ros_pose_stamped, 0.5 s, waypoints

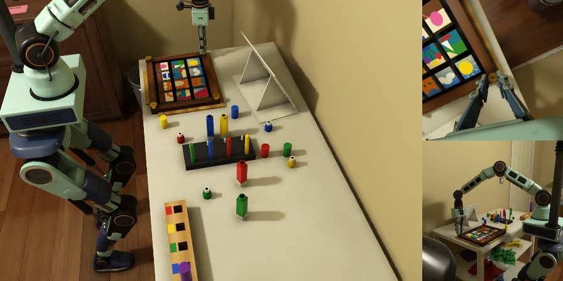R 542 305 854, 0 0 -100, 20 98 0, 22. Base. Camera 384 -1024 1730, 9 68 -73, 98 -17 -4
pose: {position: {x: 0.5419, y: 0.3055, z: 0.8538}, orientation: {x: -0.100, y: -0.995, z: -0.001, w: 0.002}}
gripper: {position: 0.0221}
base: {forward: 0.0000, left: 0.0000, turn_left: 0.000}

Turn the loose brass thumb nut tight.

pose: {position: {x: 0.5418, y: 0.3054, z: 0.8535}, orientation: {x: -0.615, y: -0.789, z: -0.001, w: 0.001}}
gripper: {position: 0.0088}
base: {forward: 0.0000, left: 0.0006, turn_left: 0.000}
